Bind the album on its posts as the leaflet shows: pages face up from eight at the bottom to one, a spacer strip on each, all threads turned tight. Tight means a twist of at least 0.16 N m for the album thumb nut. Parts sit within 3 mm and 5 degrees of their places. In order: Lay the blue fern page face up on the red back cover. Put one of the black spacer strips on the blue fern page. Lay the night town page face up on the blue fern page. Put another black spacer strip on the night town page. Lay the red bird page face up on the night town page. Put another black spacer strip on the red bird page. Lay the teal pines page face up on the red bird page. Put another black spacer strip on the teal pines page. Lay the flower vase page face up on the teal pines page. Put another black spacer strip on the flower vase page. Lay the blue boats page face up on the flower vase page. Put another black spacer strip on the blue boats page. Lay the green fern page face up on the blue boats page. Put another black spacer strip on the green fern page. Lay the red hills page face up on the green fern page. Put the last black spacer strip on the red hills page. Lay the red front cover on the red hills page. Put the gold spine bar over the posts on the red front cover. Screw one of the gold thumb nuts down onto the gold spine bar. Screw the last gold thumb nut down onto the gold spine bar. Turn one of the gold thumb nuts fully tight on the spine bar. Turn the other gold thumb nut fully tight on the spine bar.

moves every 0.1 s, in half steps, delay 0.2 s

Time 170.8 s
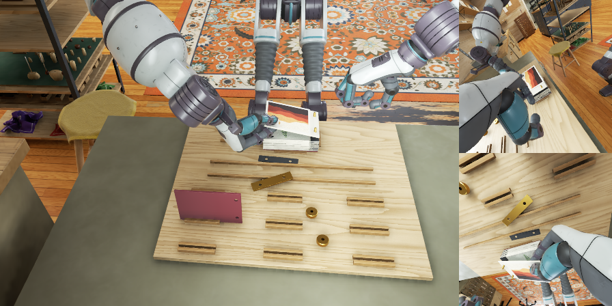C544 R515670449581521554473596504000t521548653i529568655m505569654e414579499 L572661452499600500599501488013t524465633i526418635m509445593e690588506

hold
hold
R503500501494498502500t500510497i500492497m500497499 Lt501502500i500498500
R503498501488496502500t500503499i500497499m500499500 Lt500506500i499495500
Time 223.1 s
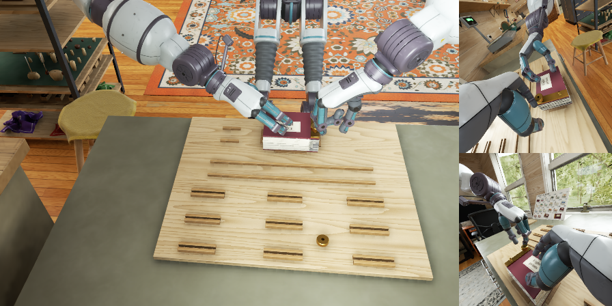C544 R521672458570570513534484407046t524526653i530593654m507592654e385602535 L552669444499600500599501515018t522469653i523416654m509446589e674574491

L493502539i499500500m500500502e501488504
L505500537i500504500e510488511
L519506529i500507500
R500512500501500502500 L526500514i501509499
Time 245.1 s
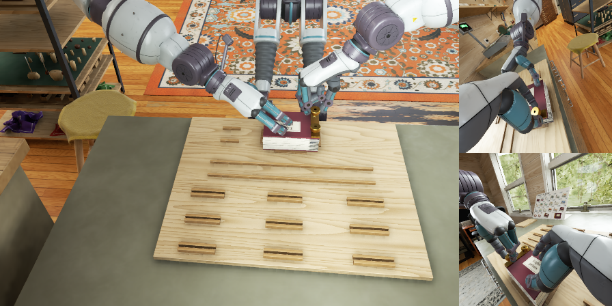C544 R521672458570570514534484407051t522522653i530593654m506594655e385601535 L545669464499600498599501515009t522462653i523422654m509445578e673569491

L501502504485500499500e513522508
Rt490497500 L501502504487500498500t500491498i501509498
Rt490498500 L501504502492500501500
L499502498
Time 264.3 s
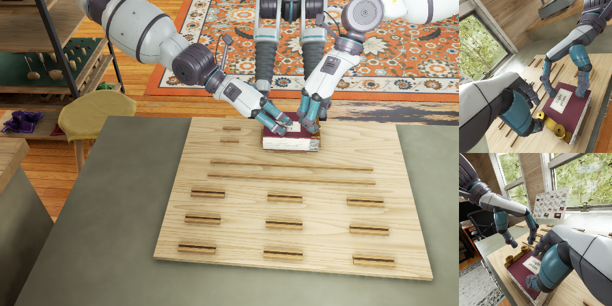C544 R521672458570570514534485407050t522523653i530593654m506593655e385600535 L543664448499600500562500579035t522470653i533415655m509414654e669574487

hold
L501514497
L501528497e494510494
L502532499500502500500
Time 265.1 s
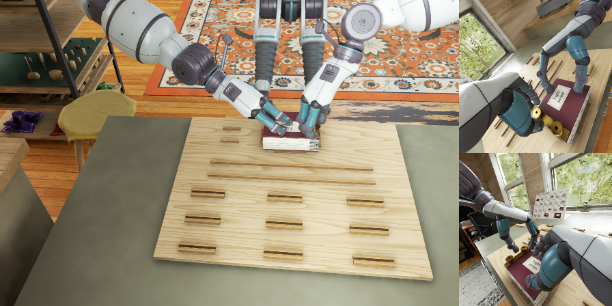C544 R521672458570570514534485407050t522523654i530593654m506593655e385600534 L544669448499600500562500578035t522470653i533415655m509414654e669576486

hold
R500504500
R500508500
R500510500
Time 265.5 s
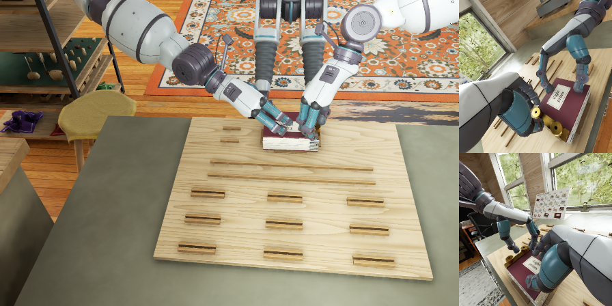C544 R521672458570570514534485407050t522522653i530593654m506593655e385600535 L544670448499600500562500578035t522470653i533415655m509414654e669577486

R500514500t497499501
hold
hold
hold
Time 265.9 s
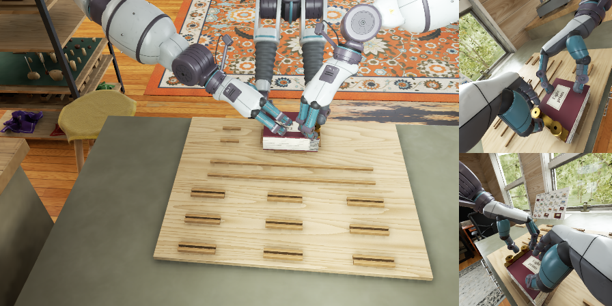C544 R521672458570570514534485407050t523523653i530593654m506594654e386600534 L543670449499600500562500578035t522470653i533415655m509414654e669577486

Rt495498500
Rt494498500m499500500
hold
Rt494497500
hold
Rt493497499
L499502498t500499500i500502500m500501500
Lt500495500i500506500m500505500
Rt493497500m499499501 L499502496
Lt500496500i500506500m500505500
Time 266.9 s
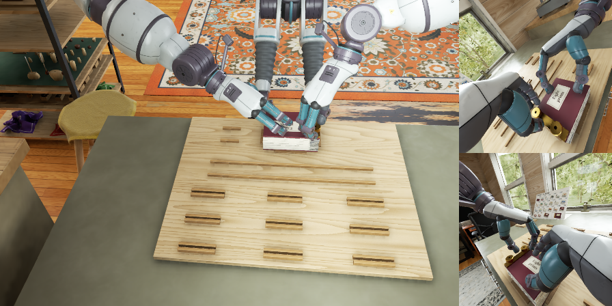C544 R521672458570570514534485407050t523523653i530593654m506593654e386600534 L543670449499600500562500578033t522469653i533416655m509415654e669577486

Rt492497500 L499502498t500496500i500506500m500505500
Rt492498500 Lt499501500i500506500m500505500
Li500506500m500505500
Lt500502500i500502500m500505500
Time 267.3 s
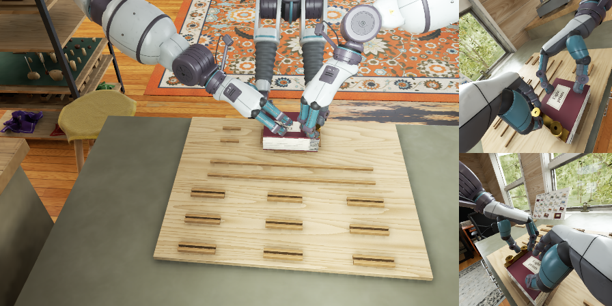C544 R521672458570570514534484407050t523523653i530593654m506593654e385601535 L543670448499600500562500578021t522465653i533424655m509422655e668577486

Li500501499m500505500
L499502498500508500500m500505500
Rt492498500m499500500 L500502500500518500500t501489498i499508498m500504498
L502502499500522500500t502477494i498513496m499509495
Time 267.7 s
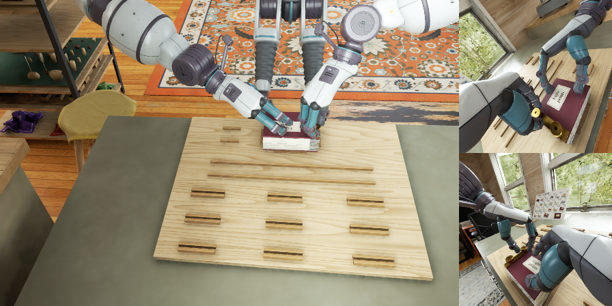C544 R521672458570570514534484407050t523523653i530593654m506593655e385601535 L543670448499600500563501578020t521467653i534426655m509427655e668577486

Rt491498500 L502502499500522500500t503468489i497518494m499514492
L499500498500524500500e499478503
L499500498502524499500t502470489i497519493
L499500498502524499500
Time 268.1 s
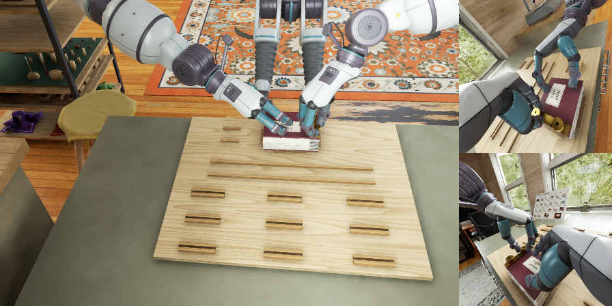C544 R521672458570570514534485407050t523523653i530593654m505594654e385600534 L543670448499600499575501567015t523463653i534428655m509429654e669575487

L499500498500524500500t499470489
Rt492497499 L499500498500524500500
L499500498500522500500e496490499
Rm500500501 L497500499500524500500e500506500
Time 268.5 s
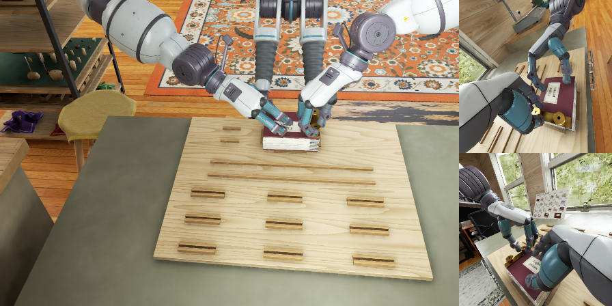C544 R521672458570570514534485407050t522523653i530593654m505593654e386599534 L543670448500600500585501552013t525463653i536429655m509429653e669571487

Rt491497500 L498500501502524499500
L499500498502524499500
L497500499500524500500t496471490m499512495
L498500501500524500500
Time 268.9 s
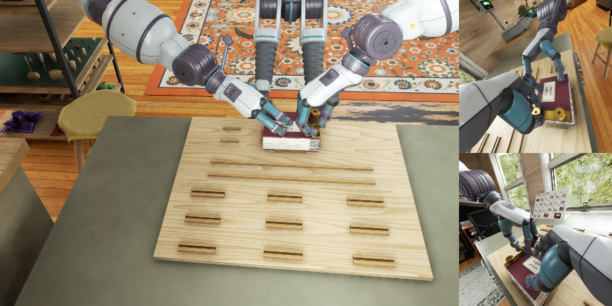C544 R521672458570570514534485407050t523523653i530593654m506593655e385601535 L543670448500600500593500538013t526463653i536429655m509430653e668570487

L500500500500526500500t494470489m499510495
L500500500500526500500
L498500501502524499500
L498500501502524499500
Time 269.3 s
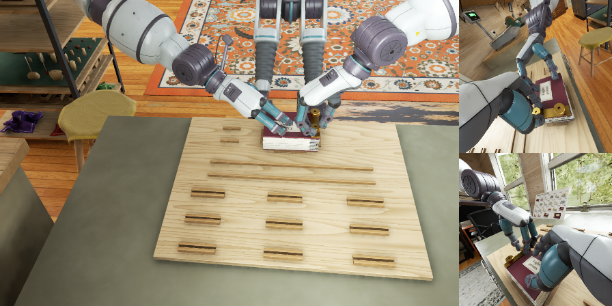C544 R521672458570570514534485407050t523523653i530593654m506593655e385601535 L543670448500600499598501521013t527463653i536429655m508431653e667570486

L498500501500526500500t492471489i494519492m500509496
L500500500500526500500
L499500503500526500500e496522495
Rm500501500 L499500503500526500500i496522491m500507496
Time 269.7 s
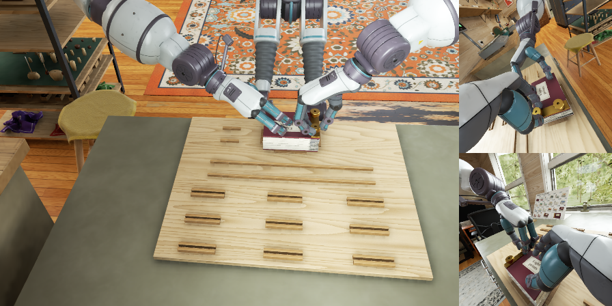C544 R521672458570570514534485407050t523523653i530593654m506593655e385601535 L543670448499600500600501504013t524463653i535427656m508432653e668576486

Rt491496499 L499502503502524499500
L499502503502516499500
hold
L499500503
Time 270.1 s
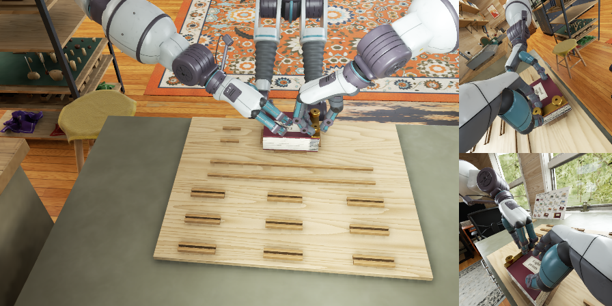C544 R521672458570570514534485407050t523523653i530593654m506593654e386599534 L543670448499600500599501488013t524463653i535426656m508432653e667580485

hold
Lt496477493i496518493m500505498
Rt490497500 L500500500t498491498i498507498m500502499
L499502498500500500500t500501500i500499500m500499500
hold
Lm500498500
Lt499500500i500499500
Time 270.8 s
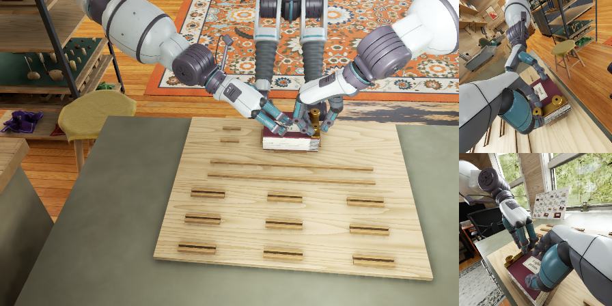C544 R521672458570570514534485407050t523523653i530593654m506593654e386600534 L543670448499600500599501487016t525465653i535425656m507432653e667581484

L500500500t499502500i500498500m500497500
L500486500t498505499i499493499m500490500
L502468499t497509500i499489499m501484501
Rm499500501 L501452504499492498500t497506500i499492499
L501448515499484498500t498501501m501494501e514454514
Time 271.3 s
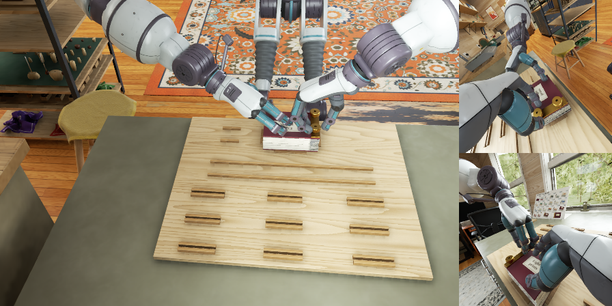C544 R521672458570570514534485407050t523523653i530593654m506594654e386599534 L543668448499600500599501487026t524469653i534420655m507424653e667581484

L502470529500472500500t499498500e518450521
L504502541500460500500t500496500i500501500
L506518545500454500500
L506520545500456500500e519494518
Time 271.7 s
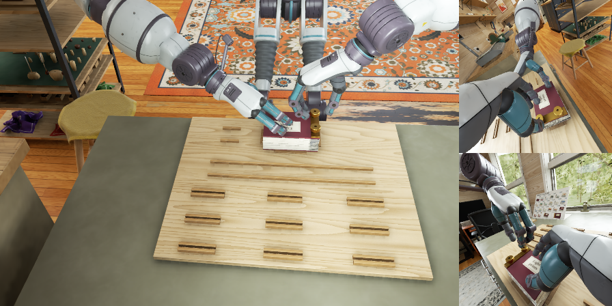C544 R521672458570570514534485407050t522523653i530593654m506593655e386600534 L544660453500600500600500503037t522471653i534414655m509414654e670573488

L504514539500464500500e525522516
L504512528501472502500e517522513
Re500508500 L501508515501482502500
Rm500501500 Le503506501
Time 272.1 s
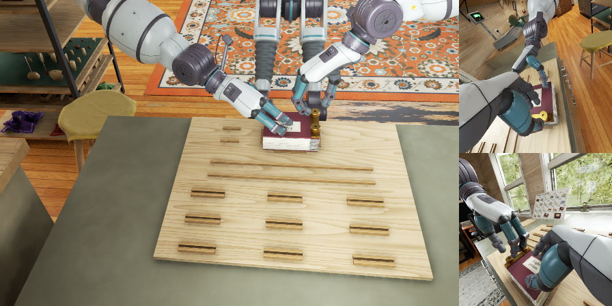C544 R521672458570570514534485407050t522523653i530593654m505593655e386599534 L545663462500600500595500532034t522469653i534415655m509414654e674570492

hold
Rt491496499
hold
hold
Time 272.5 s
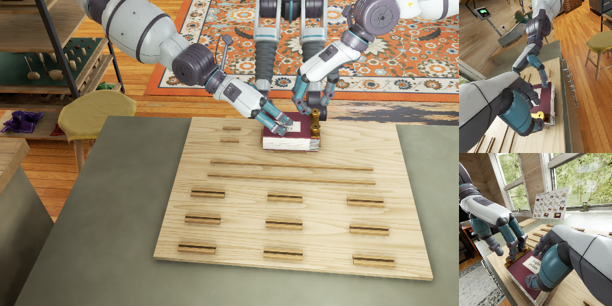C544 R521672458570570514534485407050t522523653i530593654m506594655e386599534 L545664464499600500593500537034t522469653i534415655m509415654e675571493

Rt491496500m500499500 L501514497
L501528497
Rm500498500 L501532497
L501524497
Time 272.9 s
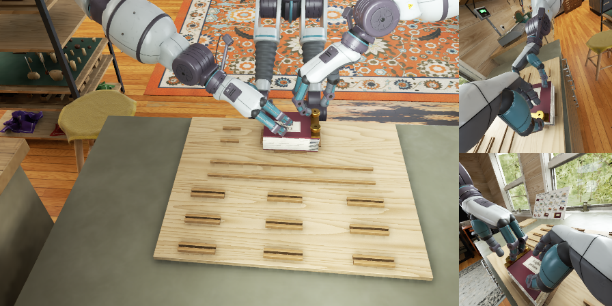C544 R521672458570570514534485407050t522523653i530593654m506594655e386599534 L545666463499600500593500537034t522469653i534415655m509415654e675572493

hold
Rt492496500m500498499 L499504498
hold
hold
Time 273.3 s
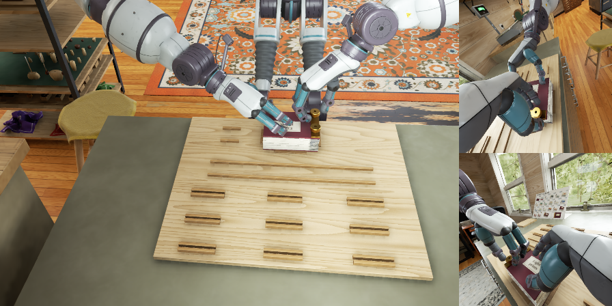C544 R521672458570570514534485407050t522523653i530593654m506594655e386599534 L545670463499600500593500537034t522469653i534415655m509415654e675575492

hold
Rm500499500
hold
Rt492495500 L501502497
Rm500500501
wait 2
L499500498t499497500i500504500m500503500
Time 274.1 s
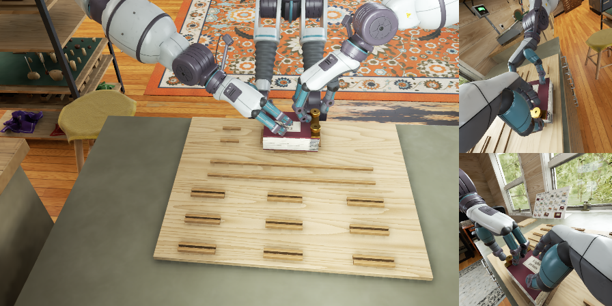C544 R521672458570570515534486407049t522523653i530593654m506592654e386598534 L545670463499600500593501537034t522469653i534415655m509415654e675575492

Rm500501500 Lt499495500i500505500m500505500
Lt500495500i500505500
Lt500496500i500505500m500505500
Rt492494500m500502501 Lt500501500i500505500m500505500
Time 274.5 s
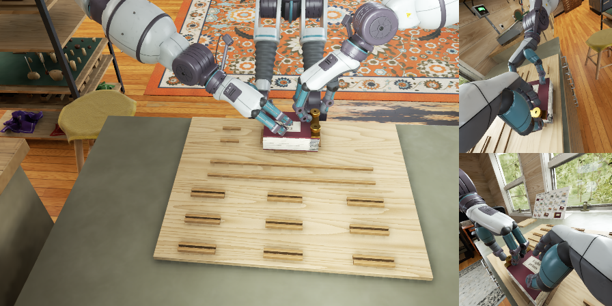C544 R521672458570570514534485407049t522523653i530593654m506592654e386599534 L545670463499600500593501537028t521467653i534418655m509417654e675575492

Li500505500m500505500
Li500506500m500505500
L499502498500502500500i500503500m500505500
L499502498500510500500i500500499m500505500
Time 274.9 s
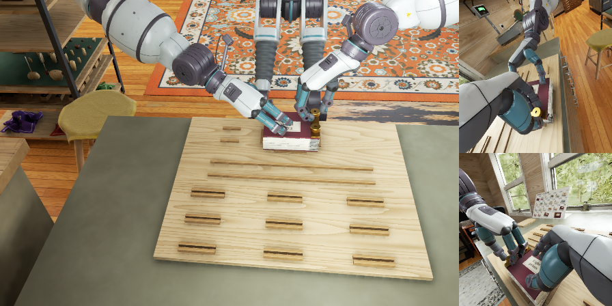C544 R521672458570570515534485407049t522523653i530593654m506593655e386599534 L545670463499600500593501537022t521466653i534424655m509423654e675575492

Rm499502500 L499502498500518500500m500505500
L500502500500522500500t501493499i499505499m500502499
Re499516504 L500502500502524499500t502481495i498511497m500506496e489482493
L500502500502524499500t502475493i498513496m500508495
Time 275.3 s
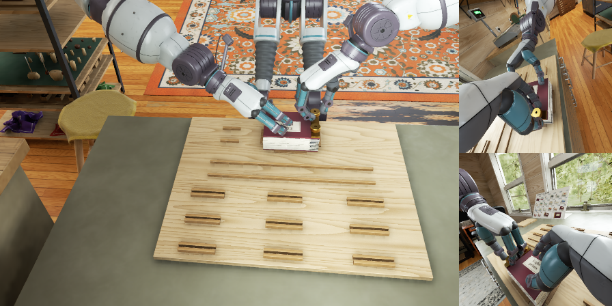C544 R521672458570570514534485407050t522523653i530593654m506593655e386599534 L545670463499600500595501530020t521467654i534425654m509429655e674574491

L499500498500524500500t502478493i498513496
L500500500500524500500t501477493m499508496
L500500500500524500500t501475492i497515495m499510496
Rt492493500m499501501 L498500501502524499500t501477493i497514495m499509496
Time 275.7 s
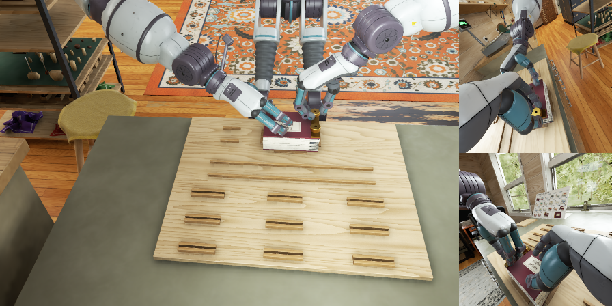C544 R521672458570570515534485407050t522523653i530593654m506594654e386599534 L545670463500600500599501513015t522464653i534427655m509430653e673572490

L498500501502522499500t501474491i496516494m500509495e495510493
L500500500500522500500t501471490i496517494m500510495
L499500503500524500500t500470489i496518493
L501500502500518500500
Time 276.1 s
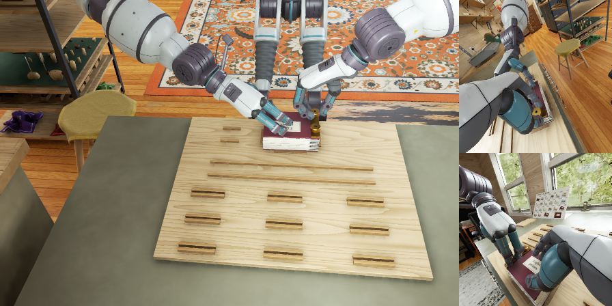C544 R521672458570570515534485407050t522523653i530593654m506593654e386599534 L545670463499600500600501496014t523463653i534427655m508431653e672575489

Rm500501500 L501500502502512499500
L499500503501510497500
L499500503499508498500
L499500503500508500500
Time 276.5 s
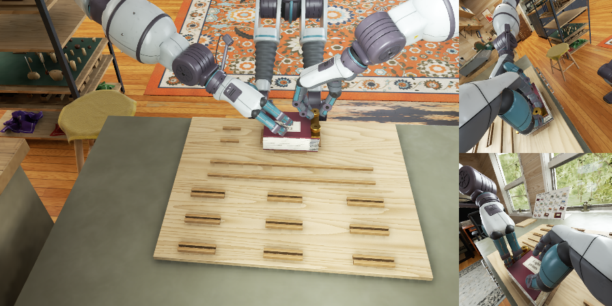C544 R521672458570570514534485407050t522523653i530593654m506593655e386599534 L545670463499600500599501483013t524462653i534426655m509431653e671578488

L501500502500510500500
L501500502500516500500t497470489
R498514501 L499500503500520500500e488508491
L501500502502518499500
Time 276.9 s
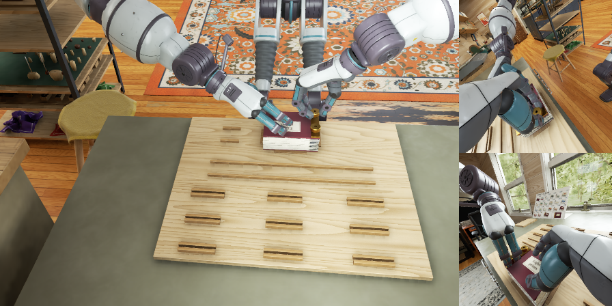C544 R521672458570570515534485407050t522523653i530593654m506593654e386599534 L545670463499600500597501477013t525463653i534426655m509432653e671579488

L501500502501512497500
Rm500501501 L501500502499510498500
Rt492494499 L501500502500508500500t496471489i497520492m500508496
Rm500501501 L501500504500508500500
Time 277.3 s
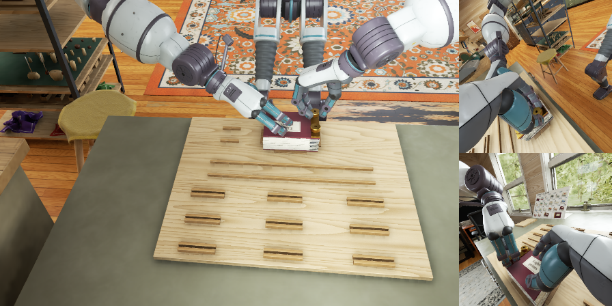C544 R521672458570570515534485407051t522522653i530593654m506593654e386598534 L545670463499600501594501466013t525463653i534426655m508432653e669581486

L501500504499510498500
Rt492495500 L501500504499510498500t495471489
L501500504500510500500
Rt492496500 L501500504500510500500
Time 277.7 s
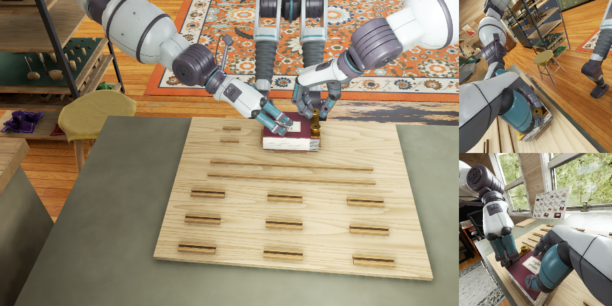C544 R521672458570570514534485407051t522522653i530593654m506593655e386599534 L545670463499600500592501461013t524463653i535426655m509432653e668582485

L501500502501510497500
Rm499502500 L501500502501510497500
L501500504500508500500
Rt491496500 L501500504500508500500t494471489i496519493m499507497
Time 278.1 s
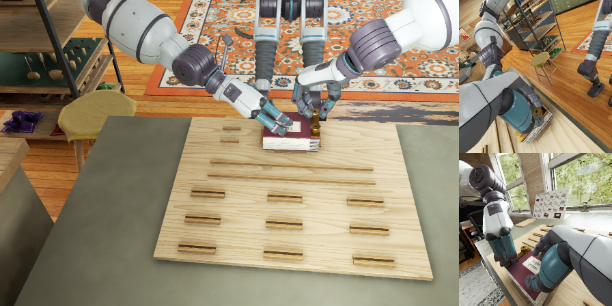C544 R521672458570570514534485407051t523522653i530593654m506593655e386599534 L545670463499600500590501456013t524463653i535426655m509432653e667583485

L501500504499510498500e494496494
Rm499501501 L501500502499510498500
L501500502502510499500
Rt491496500m499500501 L501500502502510499500
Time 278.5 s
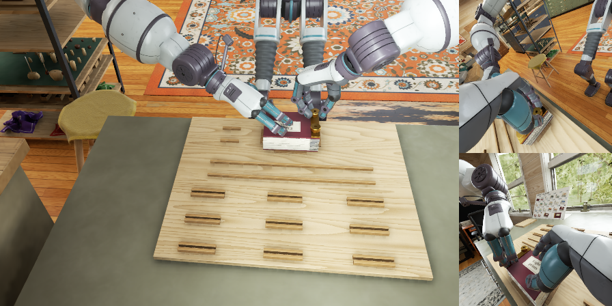C544 R521672458570570514534485407051t522522653i530593654m506594654e386599534 L545670463499600500587501451013t523463653i535426655m508432653e666583484

L501500502499510498500
Rm499500500 L501500502499516498500
L501502504499520498500t504472490i495523491m500508496
L501502504501516497500t507473491i495524491e487500492
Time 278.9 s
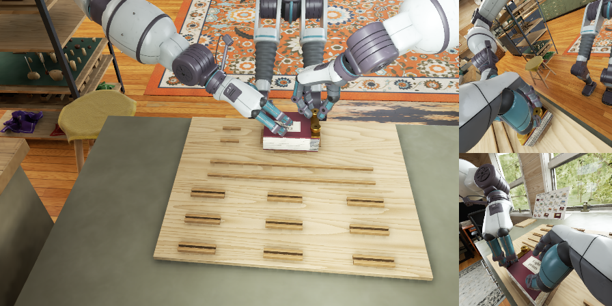C544 R521672458570570514534485407051t522523653i530593654m506594655e386600534 L545670463499600500584501446010t515460652i535426656m508433653e665584483

Lt512478494i495524491
Lt516479493i496520493m500510495
Rm500499500 L511508500500500500500
L510508498
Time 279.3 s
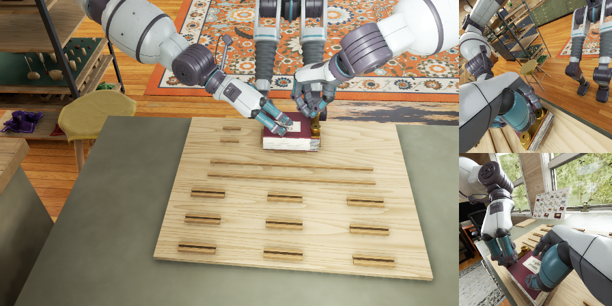C544 R521672458570570514534485407050t522523653i530593654m505594655e386599534 L543669464499600500578501438000t510448648i534429655m508435652e662584481

Rm500498500 Lt513483495i495519493m498512495
Rm500498500 L501502497500500500500i495520492
Rt491495500 Li495521492m498513494
Rm500497500 Lt512481493i495522492m498513493
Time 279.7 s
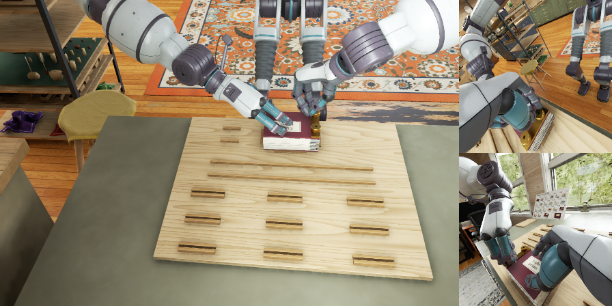C544 R521672458570570514534485407050t522523653i530593654m505595655e386599534 L544669463498600500578501438000t512445647i535429656m510435653e663584482

Lm498514492
L501502497500500500500t511479492m497515492
Rm500498500 L501502497i496522492
hold
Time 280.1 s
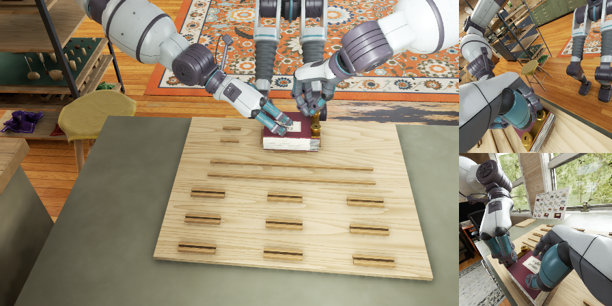C544 R521672458570570514534485407050t522523653i530593654m506594655e386599534 L543668464498600499578501438000t513447649i534431656m510435655e663584482

Lt511481492
Lt509488495i494514494m504512494
Lt503498499i495510496m503504498
Lt502503500i497508497m503502499
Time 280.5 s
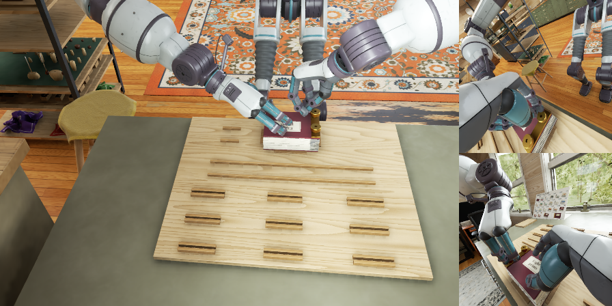C544 R521672458570570514534485407049t522524653i530593654m506593655e386599534 L542668464497600499578502438000t521437647i536438655m504441652e663585481

Rt492494499 Lt501507502i498507498m502500500
Lt499509502i499506498m500499500
Rm500498499 Lt498515503i500497501m500493502
Lt497525504i501487501m500486502
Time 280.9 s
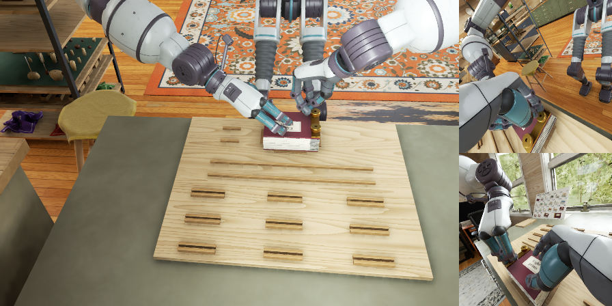C544 R521672458570570514534485407049t522523653i530593654m506593655e386599534 L542667464497600499578502438000t523439646i536436655m507441653e663585482

Lt497531505i500479501m500470506
Rm500499500 Lt498527505i500482501m500479502
Lt499525505i500486500m501488500
Rt491494500m500500501 Lt499522505i499496498
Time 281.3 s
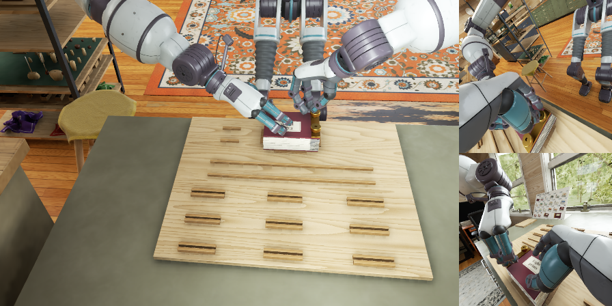C544 R521672458570570514534485407049t522523653i530593654m506592654e386599534 L543667464497600499578502438007t522452647i536425657m507425656e663584482

Lt500519505i498500498m501500499
Lt500505502
Rm499501500 Lt500494500
Rt491495500m499502500 Lt500492499
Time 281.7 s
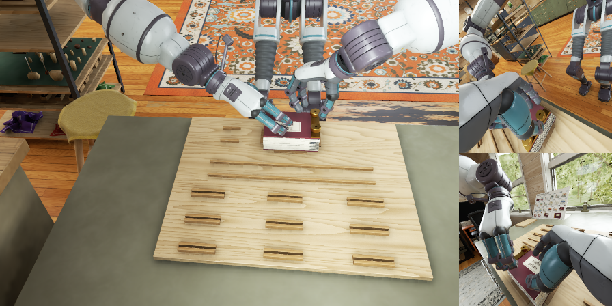C544 R521672458570570514534485407049t522523653i530593654m506592654e386599534 L543668464497600499578501438043t520477653i535413655m508414655e663585482

Li500501500
Rt492495500m500502500 Lt501497500i499501499
hold
Rt491495501m500502501 L501502497502498499500
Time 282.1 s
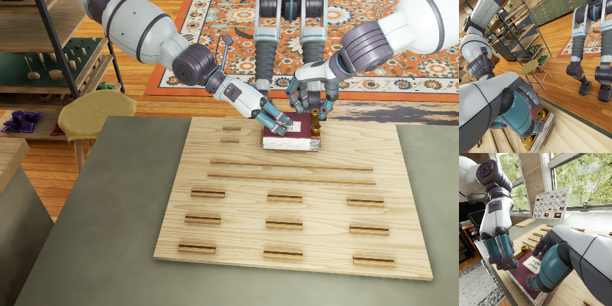C544 R521672458570570514534485407049t522523653i530593654m506592654e386599534 L543668463497600499578501438037t521471653i534414655m508414655e663585482

L506506500502486495500t500499500
L511510500502470495500
Rt491495500 L511508500501456497500e534482524
Rm499501500 L506506500500448500500e535474526
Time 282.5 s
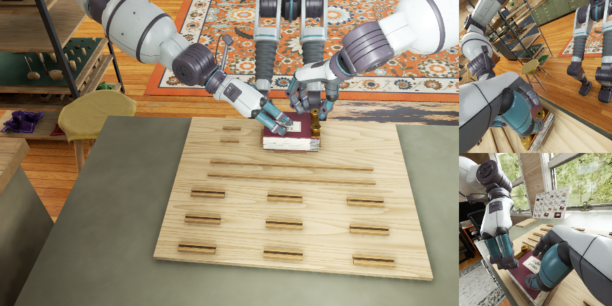C544 R521672458570570514534485407050t522523654i530593654m506593654e386598534 L544669464499600500581501441035t521470653i533415654m508414655e663584482

Rt491494499 L501502497498446501500
L499500498498446501500
L499500498500446500500e517456517
L499502498500446500500
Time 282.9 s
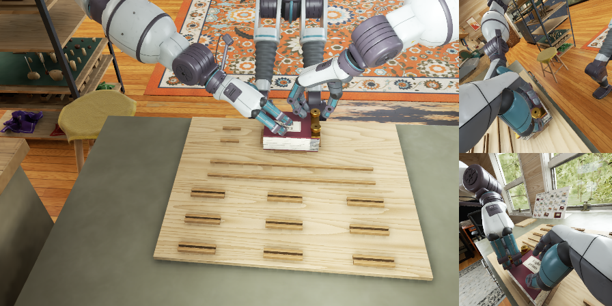C544 R521672458570570515534485407050t522524654i530593654m506594654e386599534 L545670464501600500596499474034t521469653i533415654m508414655e670580487

L499500498498448501500e516482514
Re499510504 L500502500498452501500e521516516
Rm500500501 L502502499499460503500
Rt492494500 L499502498501468502500
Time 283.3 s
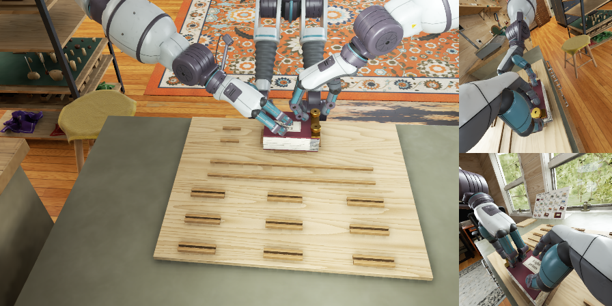C544 R521672458570570514534485407050t522523653i530593654m505594654e386599534 L545670464501600501599499513034t521469653i533415654m508414655e673573490

L499500498500482500500
hold
hold
hold
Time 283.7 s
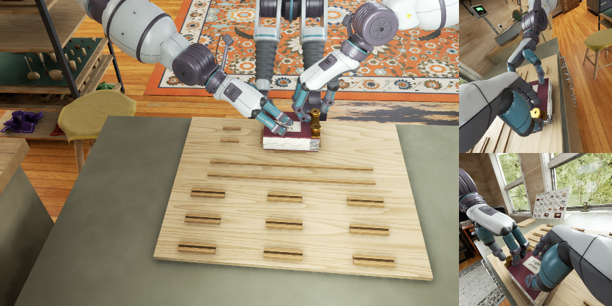C544 R521672458570570514534485407050t522523653i530593654m506593655e386599534 L545670464500600501593500536034t521469653i533415654m508414655e675577492

hold
Rm500501500 L499502496500498500500t500498500i500501500m501504499
L501502496498498501500t500496500i500503500m501506499
L501502497t500496500
Lt500496500i500503500m500505500
